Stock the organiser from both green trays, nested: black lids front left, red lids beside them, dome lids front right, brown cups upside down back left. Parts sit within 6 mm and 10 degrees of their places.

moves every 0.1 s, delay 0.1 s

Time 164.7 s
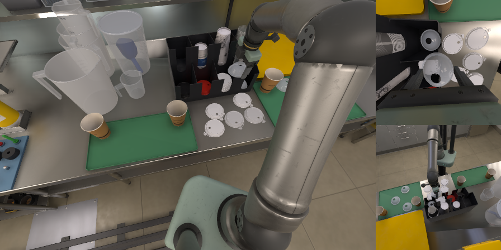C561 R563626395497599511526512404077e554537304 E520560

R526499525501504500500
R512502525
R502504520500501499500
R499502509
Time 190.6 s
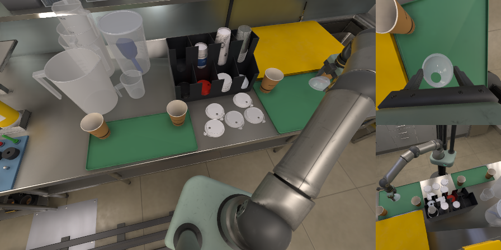C561 R661642388508599510511510401077e600574314 E520560

R449483501500498502500
R448484501500499502500
R448484501500499503500
R448484501500498503500
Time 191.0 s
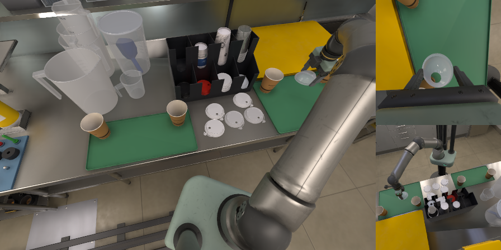C561 R638635389506599511513510401076e586556310 E520560

R449484501500498502500e478476489
R449484501500498502500
R449484501
R448484502500498502500
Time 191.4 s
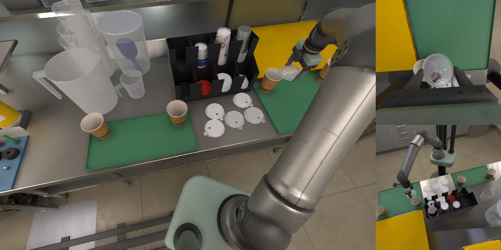C561 R615628389502599512515511402076e576545305 E520560

R448484502500498502500
R448484501500498502500
R450487504500498502500
R454492510500499502500
